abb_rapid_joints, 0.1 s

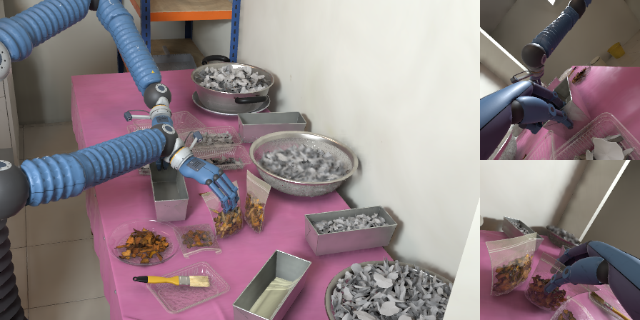R joints 97 -3 -98 84 -155 87 -61, 818 305 86, 48 18 -86, 84 -35 40, 21, tips 15 23 145, 23 59 142, 6 59 142, -10 61 137. L joints 29 103 -46 127 1 16 76, 536 427 52, 33 -36 -88, -58 66 -48, 1, tips 15 -34 144, 23 -49 142, 6 -50 141, -9 -36 58. Torso joints 238. Camera 1407 -884 955, -37 79 -49, 89 46 6
T_ROB_R: MoveAbsJ [96.7,-2.6,-98.5,83.5,-154.9,86.8,-60.6], vmax, fine, tool0;
T_ROB_R: g_MoveTo 21.3;
T_ROB_R: Set_thumb [15.1,23.2,144.7];
T_ROB_R: Set_index [23.2,59.5,142.2];
T_ROB_R: Set_middle [6.1,59.5,142.0];
T_ROB_R: Set_ring [-10.3,60.7,137.4];
T_ROB_L: MoveAbsJ [29.1,103.0,-45.8,127.1,0.9,15.5,75.9], vmax, fine, tool0;
T_ROB_L: g_MoveTo 0.6;
T_ROB_L: Set_thumb [14.5,-33.9,144.3];
T_ROB_L: Set_index [23.4,-48.5,142.5];
T_ROB_L: Set_middle [6.0,-50.4,141.0];
T_ROB_L: Set_ring [-9.2,-36.1,57.8];
Set_torso [238.0];

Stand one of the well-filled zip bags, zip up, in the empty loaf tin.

T_ROB_R: MoveAbsJ [96.7,-2.5,-98.5,83.7,-154.9,86.8,-60.6], vmax, fine, tool0;
T_ROB_R: g_MoveTo 14.5;
T_ROB_R: Set_thumb [15.1,27.2,144.7];
T_ROB_R: Set_index [23.2,54.5,142.2];
T_ROB_R: Set_middle [6.1,54.5,142.0];
T_ROB_R: Set_ring [-10.3,55.6,137.4];
T_ROB_L: MoveAbsJ [29.2,102.9,-46.0,127.0,1.0,15.5,75.8], vmax, fine, tool0;
T_ROB_L: g_MoveTo 0.0;
T_ROB_L: Set_thumb [16.5,-44.3,143.8];
T_ROB_L: Set_index [21.4,-40.5,138.5];
T_ROB_L: Set_middle [5.8,-45.4,138.1];
T_ROB_L: Set_ring [-9.2,-36.2,57.8];
